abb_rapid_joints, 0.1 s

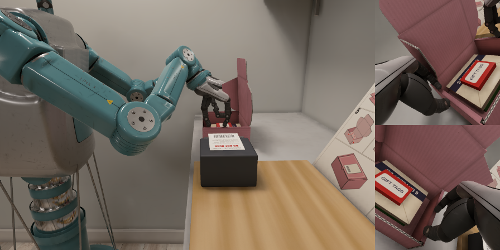R joints 57 13 -47 103 13 -106 63, 555 -82 908, 1 6 -100, 96 -27 0, 21, tips 16 21 124, 15 71 125, 7 44 74. L joints 53 17 -19 80 54 -71 -15, 638 126 912, 7 -31 -95, -79 57 -24, 14, tips 15 -26 124, 15 -67 125, 6 -44 74. Torso joints 259. Base. Camera 345 -780 1118, 16 95 -28, 98 -17 -4
T_ROB_R: MoveAbsJ [57.3,12.8,-47.5,102.9,12.8,-105.7,63.3], vmax, fine, tool0;
T_ROB_R: g_MoveTo 21.0;
T_ROB_R: Set_thumb [15.7,21.4,124.4];
T_ROB_R: Set_index [14.9,71.4,124.9];
T_ROB_R: Set_middle [6.6,43.5,74.0];
T_ROB_L: MoveAbsJ [53.2,16.5,-18.7,79.8,53.7,-71.4,-14.5], vmax, fine, tool0;
T_ROB_L: g_MoveTo 13.6;
T_ROB_L: Set_thumb [15.2,-26.4,124.1];
T_ROB_L: Set_index [14.9,-66.6,125.3];
T_ROB_L: Set_middle [6.5,-43.6,74.5];
Set_torso [259.1];
Set_base [0.0,0.0,0.0];

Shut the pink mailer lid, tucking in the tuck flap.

T_ROB_R: MoveAbsJ [56.4,13.2,-48.3,102.5,12.0,-104.5,63.7], vmax, fine, tool0;
T_ROB_R: g_MoveTo 21.4;
T_ROB_R: Set_thumb [18.0,19.8,124.7];
T_ROB_R: Set_index [14.9,70.9,125.9];
T_ROB_R: Set_middle [6.6,43.5,74.1];
T_ROB_L: MoveAbsJ [53.7,16.3,-18.8,75.5,56.9,-70.6,-20.4], vmax, fine, tool0;
T_ROB_L: g_MoveTo 14.0;
T_ROB_L: Set_thumb [15.0,-26.5,124.2];
T_ROB_L: Set_index [15.8,-67.5,126.2];
T_ROB_L: Set_middle [6.4,-43.6,74.6];
Set_base [-0.1,-0.1,0.0];
